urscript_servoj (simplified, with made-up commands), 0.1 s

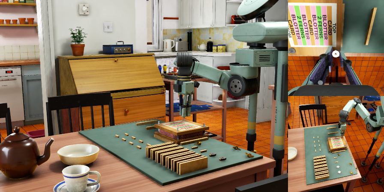R joints 60 101 -69 135 -67 96 -125, 535 54 853, 0 0 -100, 39 -92 1, 19. Torso joints 544. Base. Camera 946 1600 1199, -14 -98 -16, -99 15 -2
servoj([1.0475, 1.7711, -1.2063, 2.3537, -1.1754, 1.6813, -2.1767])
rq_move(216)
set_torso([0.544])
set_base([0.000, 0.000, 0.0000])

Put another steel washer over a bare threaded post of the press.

servoj([1.0482, 1.7652, -1.2183, 2.3606, -1.1885, 1.6751, -2.1749])
rq_move(225)
set_base([0.000, 0.000, 0.0002])
